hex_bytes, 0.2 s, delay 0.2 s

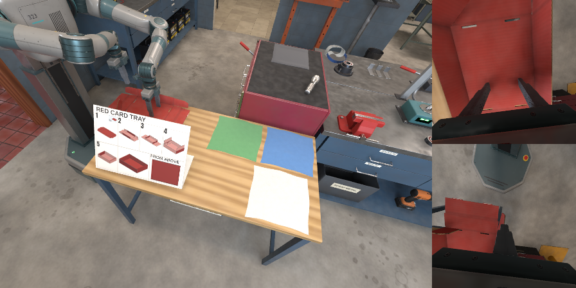R -489 770 1077, 10 99 -2, 26 -1 97, 0. L -298 835 910, 0 100 0, 26 0 97, 80. Base. Camera 1650, 6 78 62, 100 -8 0

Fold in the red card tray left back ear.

7E87FA8FC7F98147FBFFC800800800800800800600800800800
